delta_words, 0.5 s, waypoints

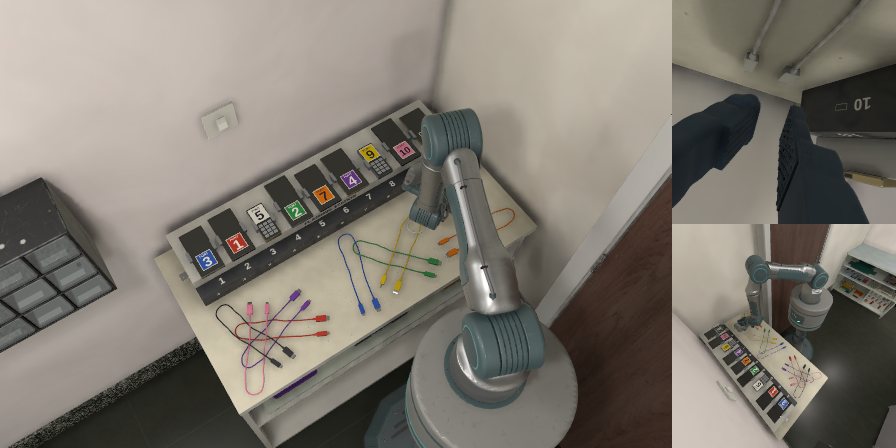R 290 1534 976, 40 55 73, -84 -11 54, 20. Base. Camera 2403, -3 88 48, 100 3 0

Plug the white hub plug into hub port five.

R right 2 down 8 away 5 tipaway 5 cw 2 tipright 1 B500500500
